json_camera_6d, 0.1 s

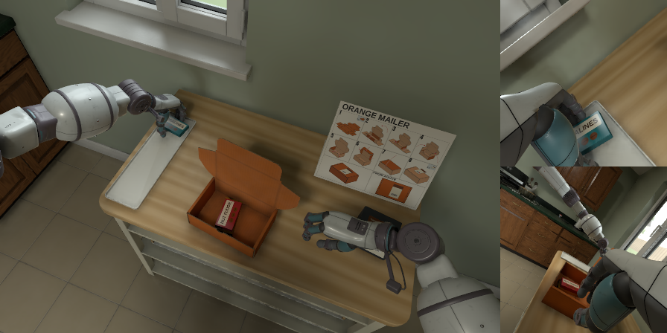R 170 186 871, -38 36 85, -78 -62 -8, 20, tips 21 38 153, 30 78 155, 6 78 155. L -293 -158 1268, -7 56 83, -52 69 -51, 79, tips 21 -8 153, 30 -108 155, 6 -108 155. Base. Camera 1823, 6 -57 -82
{"right": {"position": [0.170, 0.186, 0.871], "rotation": [-0.496, 0.699, -0.516, -0.782, -0.617, -0.084], "gripper": 0.020, "thumb": [0.021, 0.038, 0.153], "index": [0.030, 0.078, 0.155], "middle": [0.006, 0.078, 0.155]}, "left": {"position": [-0.293, -0.158, 1.268], "rotation": [0.851, 0.465, -0.245, -0.521, 0.688, -0.505], "gripper": 0.079, "thumb": [0.021, -0.008, 0.153], "index": [0.030, -0.108, 0.155], "middle": [0.006, -0.108, 0.155]}, "base": [0.000, 0.000, 0.000]}

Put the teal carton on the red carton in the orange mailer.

{"right": {"position": [0.170, 0.185, 0.871], "rotation": [-0.495, 0.699, -0.516, -0.783, -0.617, -0.084], "gripper": 0.020, "thumb": [0.021, 0.038, 0.153], "index": [0.030, 0.079, 0.155], "middle": [0.006, 0.078, 0.155]}, "left": {"position": [-0.296, -0.152, 1.268], "rotation": [0.851, 0.465, -0.246, -0.522, 0.686, -0.507], "gripper": 0.080, "thumb": [0.021, -0.008, 0.153], "index": [0.030, -0.108, 0.155], "middle": [0.006, -0.107, 0.155]}, "base": [0.000, 0.000, 0.000]}
